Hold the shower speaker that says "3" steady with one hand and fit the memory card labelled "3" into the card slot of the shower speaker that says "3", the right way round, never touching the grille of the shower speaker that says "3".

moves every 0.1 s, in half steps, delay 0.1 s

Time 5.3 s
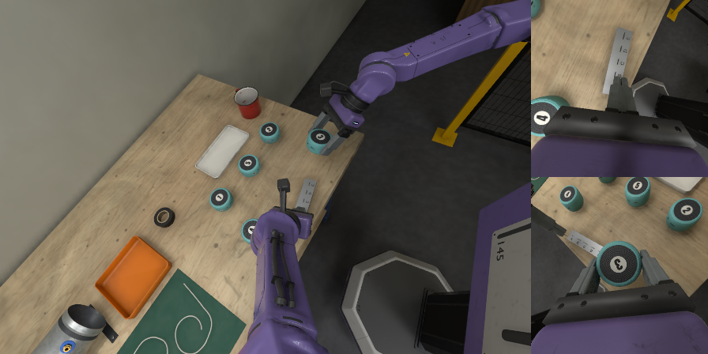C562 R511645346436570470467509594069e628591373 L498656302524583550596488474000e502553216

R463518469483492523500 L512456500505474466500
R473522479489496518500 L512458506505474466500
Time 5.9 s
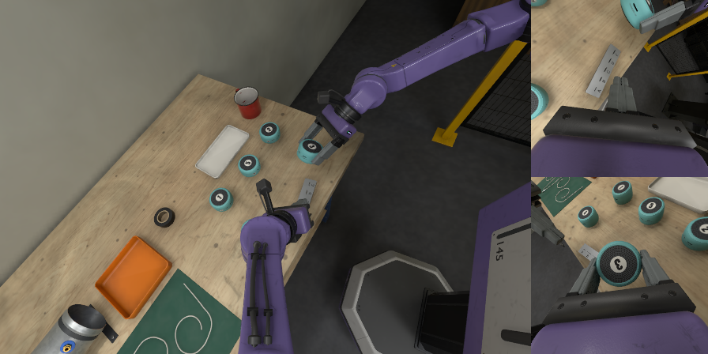C562 R505648342429560462462513592069e624590374 L500646304534573559592461494000e499553209

L503474526505474466500
L503478528505474466500
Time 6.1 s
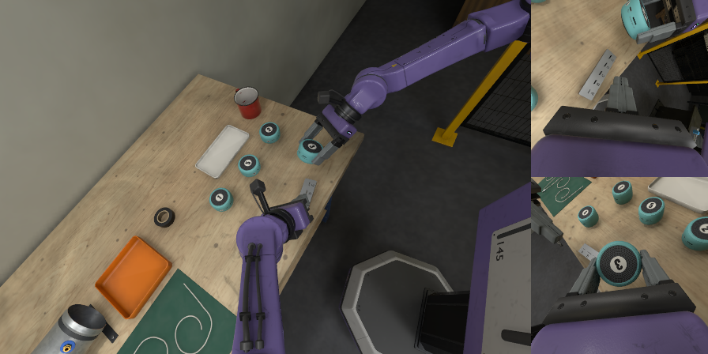C562 R505648342429560462462513592069e624590374 L500643307537568563587451501000e498554208

R500500500 L503480532505474466500
L501482534505474466500
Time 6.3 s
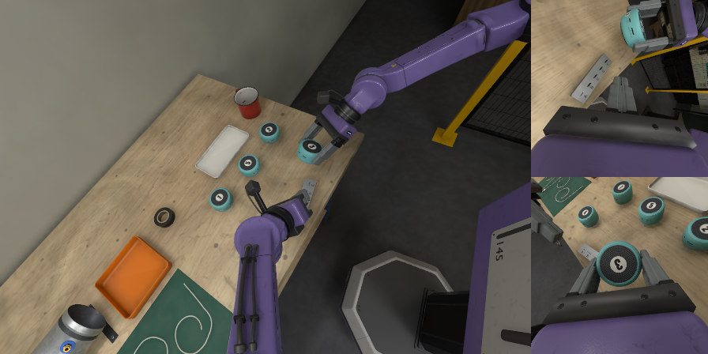C562 R505648342429560462462513592069e624590374 L501641310539562568580440508000e496557207

L501484536505474466500
L501488538505474466500
